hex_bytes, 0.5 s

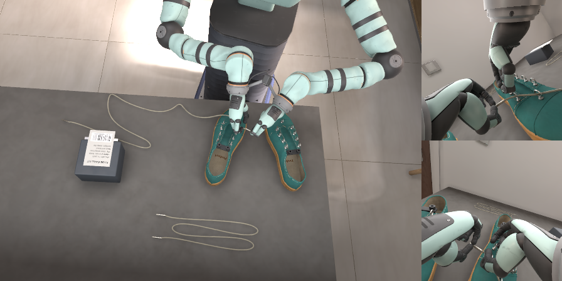R 158 928 438, 36 91 -22, -45 -4 -89, 7, tips 14 26 90, 15 53 91, 5 37 62. L 186 943 423, -46 84 -29, 40 48 78, 0, tips 15 -31 90, 16 -43 92, 6 -37 57. Base. Camera 1014, 6 92 39, 100 -6 0

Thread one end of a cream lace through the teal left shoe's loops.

82C7FE7FE8158A17F8EAA8008008008008008008008008007DD7EC7BE7FF75386CFEA800800800800800800800800800800800800
